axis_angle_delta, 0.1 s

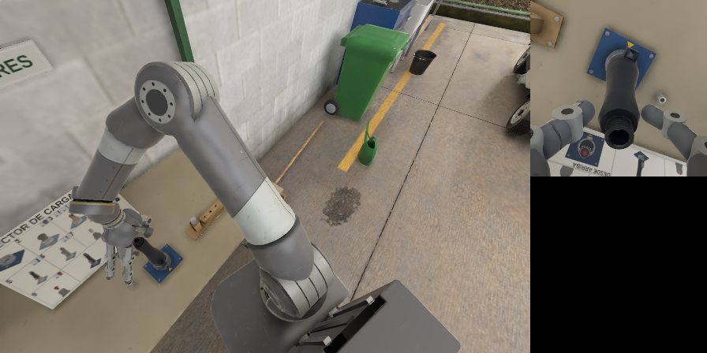R 475 312 189, -1 3 -100, -67 75 2, 50, tips 0 -38 176, 30 112 167, 0 35 177, -30 116 165. Base. Camera 1 115 942, 50 -34 -80, -57 -82 0

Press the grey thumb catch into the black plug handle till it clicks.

position: 0.0 0.0 0.0; gripper: 5.1; thumb: 0.0 -0.1 0.0; index: 0.0 1.2 -0.9; middle: 0.0 0.1 0.0; ring: 0.0 0.5 -0.4
base: 0.0 0.0 0.0
